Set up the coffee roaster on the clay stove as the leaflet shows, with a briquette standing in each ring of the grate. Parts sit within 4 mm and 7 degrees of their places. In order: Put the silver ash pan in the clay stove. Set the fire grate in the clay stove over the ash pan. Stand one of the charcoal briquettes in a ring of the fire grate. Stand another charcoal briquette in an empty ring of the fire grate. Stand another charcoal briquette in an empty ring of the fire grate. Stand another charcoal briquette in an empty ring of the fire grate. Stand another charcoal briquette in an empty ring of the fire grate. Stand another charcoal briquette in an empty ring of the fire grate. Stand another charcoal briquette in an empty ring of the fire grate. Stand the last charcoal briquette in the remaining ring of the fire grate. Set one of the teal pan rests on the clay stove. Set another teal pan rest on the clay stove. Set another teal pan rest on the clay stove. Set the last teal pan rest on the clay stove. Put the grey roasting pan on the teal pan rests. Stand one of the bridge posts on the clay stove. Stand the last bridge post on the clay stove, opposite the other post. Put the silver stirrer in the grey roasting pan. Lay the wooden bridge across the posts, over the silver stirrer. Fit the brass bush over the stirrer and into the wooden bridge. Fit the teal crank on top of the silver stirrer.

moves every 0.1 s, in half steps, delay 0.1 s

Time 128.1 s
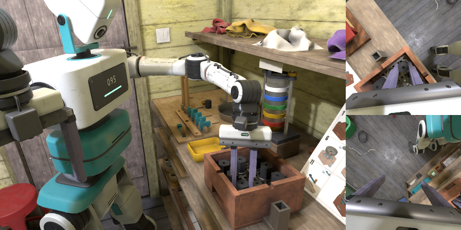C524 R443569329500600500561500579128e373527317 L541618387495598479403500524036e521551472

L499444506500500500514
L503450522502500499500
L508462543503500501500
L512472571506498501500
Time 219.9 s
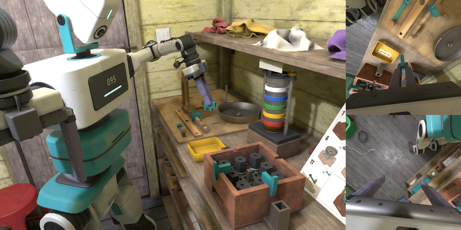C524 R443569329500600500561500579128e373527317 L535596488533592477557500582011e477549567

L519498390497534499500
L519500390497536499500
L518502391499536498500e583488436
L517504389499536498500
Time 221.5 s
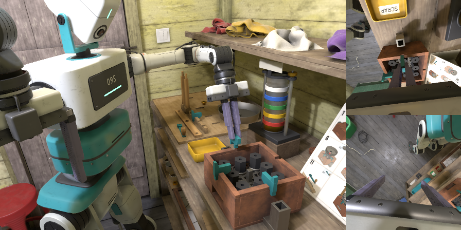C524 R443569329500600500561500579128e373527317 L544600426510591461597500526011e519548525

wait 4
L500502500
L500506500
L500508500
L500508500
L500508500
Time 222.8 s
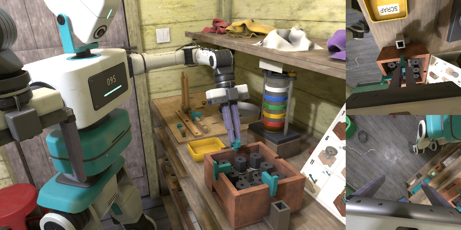C524 R443569329500600500561500579128e373527317 L545604426510591461597500526011e519550525

L500510500
L500510500
L500510500
L500510500
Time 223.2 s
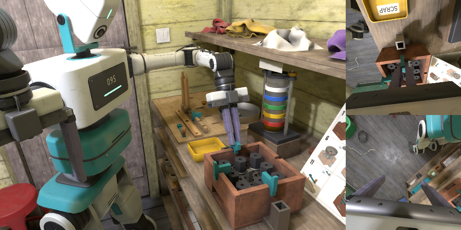C524 R443569329500600500561500579128e373527317 L545606426510591461597500526011e519551525

L498510501
L498510501
L500510500
L500508500
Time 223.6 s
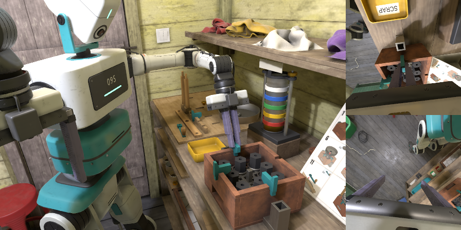C524 R443569329500600500561500579128e373527317 L544609426510591460597500526011e518552525

hold
hold
L500504500500500500510
L500504500500500500506
hold
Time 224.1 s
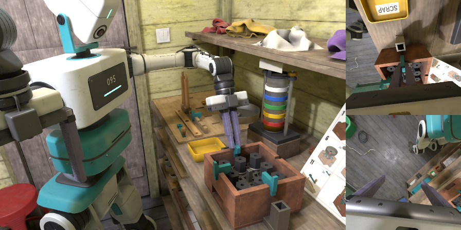C524 R443569329500600500561500579128e373527317 L545609426511591460597500526011e518552525

hold
L500490500
L500476500
L500460500500500500514
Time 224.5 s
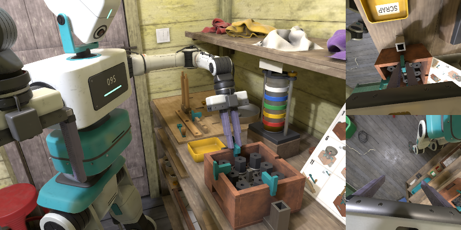C524 R443569329500600500561500579128e373527317 L545607426511591460597500526017e518552525

L498450501
L496452512500506500500e495476511
L493464532501514497500e488484528
L488476554499522496500e477490547
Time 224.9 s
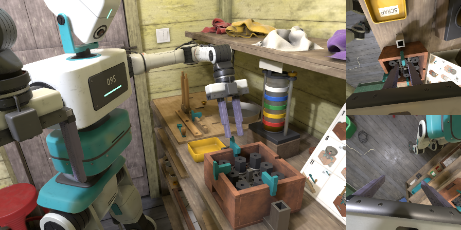C524 R443569329500600500561500579128e373527317 L544598429510591460598499521031e517548528

L482482570499530496500e468500560
L479486580502536496500e463504564
L475492585502536496500
L473496588502536496500
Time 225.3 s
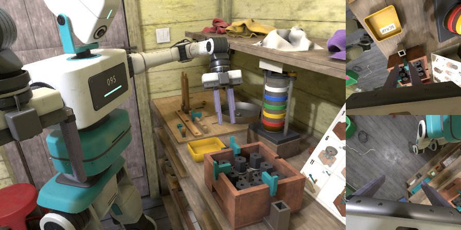C524 R443569329500600500561500579128e373527317 L540595443504591459600496500031e512548538

L470498591504536495500
L467500593504536495500
L465502594502536496500
L466506596502536496500
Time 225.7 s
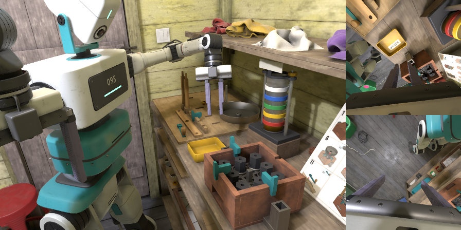C524 R443569329500600500561500579128e373527317 L532594466496592460595492470031e497550555

L464510597504536495500
L466512599507538495500
L468516599507538495500
L474522600507536495500
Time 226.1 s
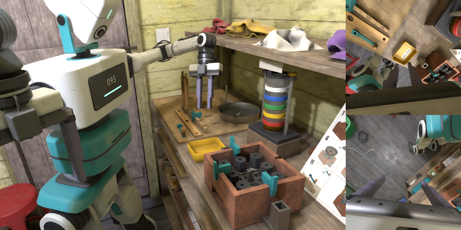C524 R443569329500600500561500579128e373527317 L526596485490593465585490448031e486550563

L476526599508536497500
L480528598508536497500
L484530598508536497500
L489534597509536496500
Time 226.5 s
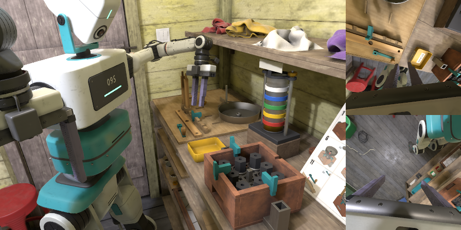C524 R443569329500600500561500579128e373527317 L520603509483595473565491425031e471550570

L495536595509536496500
L498538593509534496500
L503540590512534497500e485502506
L506538580511532498500e492504503
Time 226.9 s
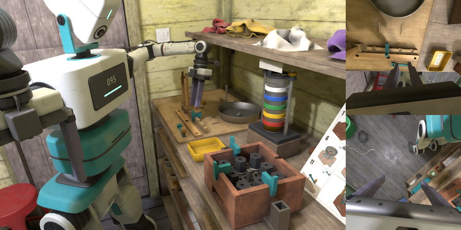C524 R443569329500600500561500579128e373527317 L520611530480597485543495410031e465549571

L507532568508528497500e495502503
L506528552508520497500e497502502
L506522534506514498500
L504514519504508499500
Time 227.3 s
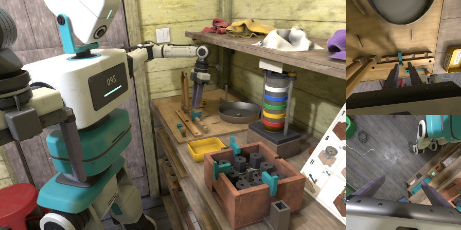C524 R443569329500600500561500579128e373527317 L521617541480598493528499404031e464550572

L501510509502504499500
L502506503
hold
hold
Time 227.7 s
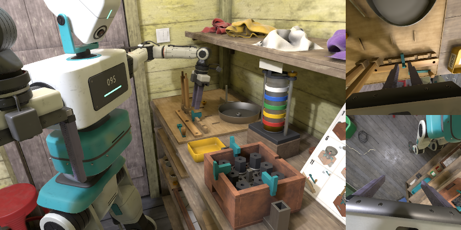C524 R443569329500600500561500579128e373527317 L521619543480598494526499404031e464550572

L500500500
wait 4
L498516501
L498530501503500501500
L500538500
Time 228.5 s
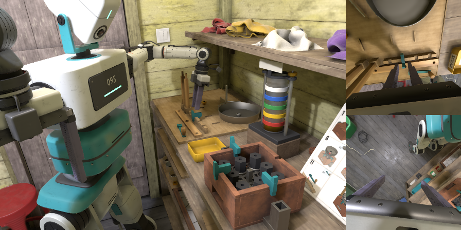C524 R443569329500600500561500579128e373527317 L521621543480598494526500404031e464550572

L501538497
L500530500
L500520500
L500512500
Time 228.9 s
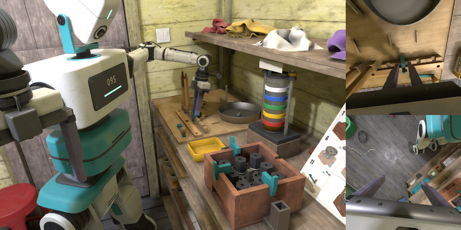C524 R443569329500600500561500579128e373527317 L521628543479598495526501404031e465550571

L500506500
L500502500
hold
L500500500500500500469
hold
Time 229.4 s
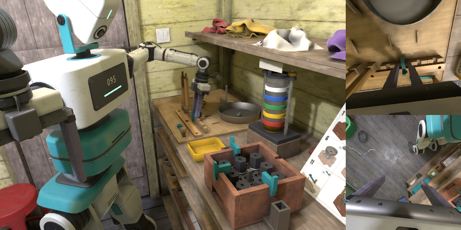C524 R443569329500600500561500579128e373527317 L521629543480598495526501404031e466550571

hold
hold
hold
hold
